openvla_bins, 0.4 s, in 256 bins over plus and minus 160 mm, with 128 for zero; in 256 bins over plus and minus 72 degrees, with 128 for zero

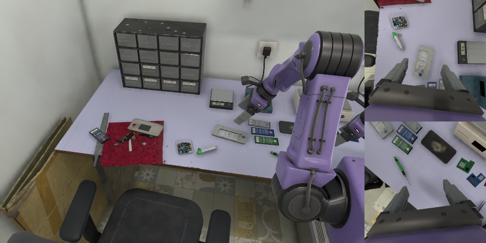R 532 53 873, -24 45 86, 77 -45 45, 88. L 223 -33 975, -48 52 71, 31 -65 69, 84. Camera 756, 0 -74 -67

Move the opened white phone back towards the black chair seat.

154 119 121 137 129 142 254 126 155 153 129 125 137 228
